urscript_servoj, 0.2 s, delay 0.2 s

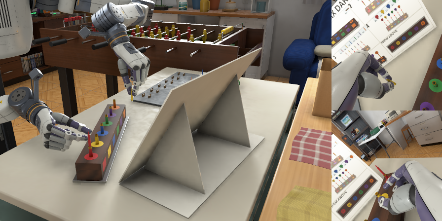R joints -7 3 -44 111 -63 -52 140, 490 20 80, 77 57 -27, 60 -80 0, 8, tips 15 30 124, 15 64 126, 7 43 74, -10 40 66, -21 39 60. L joints 62 62 -72 132 41 -78 70, 474 212 137, 1 -1 -100, -100 0 -1, 0, tips 15 -39 125, 16 -55 125, 7 -45 64, -10 -43 57, -22 -41 52. Torso joints 656. Base. Camera 1098 -397 448, -58 71 -40, 78 63 0
servoj([-0.1144, 0.0450, -0.7655, 1.9430, -1.1024, -0.9080, 2.4394]) # right
rq_move(234) # right
set_thumb([0.015, 0.030, 0.124]) # right
set_index([0.015, 0.064, 0.126]) # right
set_middle([0.007, 0.043, 0.074]) # right
set_ring([-0.010, 0.040, 0.066]) # right
set_little([-0.021, 0.039, 0.060]) # right
servoj([1.0792, 1.0889, -1.2604, 2.3039, 0.7147, -1.3636, 1.2238]) # left
rq_move(255) # left
set_thumb([0.015, -0.039, 0.125]) # left
set_index([0.016, -0.055, 0.125]) # left
set_middle([0.007, -0.045, 0.064]) # left
set_ring([-0.010, -0.043, 0.057]) # left
set_little([-0.022, -0.041, 0.052]) # left
set_torso([0.656])
set_base([0.000, 0.000, 0.0000])

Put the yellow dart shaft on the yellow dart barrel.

servoj([-0.1144, 0.0463, -0.7653, 1.9435, -1.1013, -0.9067, 2.4398]) # right
rq_move(233) # right
set_index([0.015, 0.064, 0.125]) # right
set_middle([0.006, 0.043, 0.074]) # right
set_little([-0.022, 0.039, 0.059]) # right
servoj([1.0893, 0.7142, -1.2820, 2.1966, 0.5889, -1.7823, 1.5827]) # left
set_thumb([0.016, -0.046, 0.122]) # left
set_index([0.017, -0.049, 0.123]) # left
set_little([-0.021, -0.041, 0.052]) # left
